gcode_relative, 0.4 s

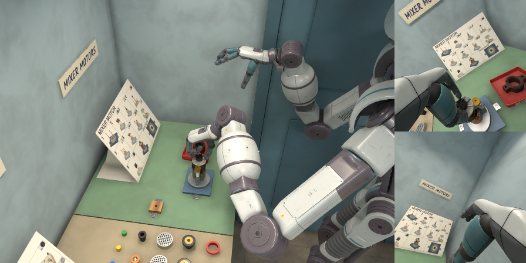R 627 -8 425, 54 21 -81, 82 9 57, 119, tips 21 -14 152, 30 130 154, 6 130 154. L 624 245 165, 0 0 -100, -92 -39 0, 21, tips 21 -29 154, 23 -87 155, 9 -54 93. Base. Camera 86 1158 1156, 40 -66 -63, -85 -52 1

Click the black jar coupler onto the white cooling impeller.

T2 G91 G1 X0.1 Y-0.1 Z-1.0 A0.0 B0.0 C0.0 S20.6
